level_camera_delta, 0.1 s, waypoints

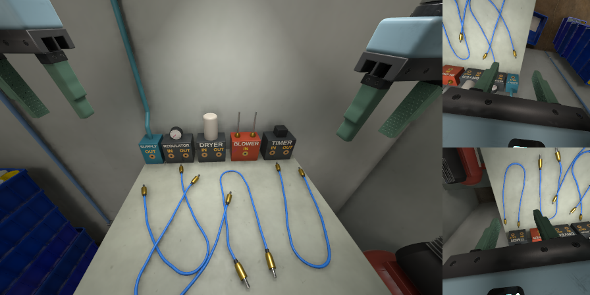R 216 103 189, -1 100 8, -99 0 -14, 63. L -243 81 215, 0 100 9, -100 0 3, 63. Base. Head -3 36. Camera 397, 0 58 81, 100 0 0

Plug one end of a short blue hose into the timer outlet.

R530534515505495500462 L467539494505505500462 B500500500
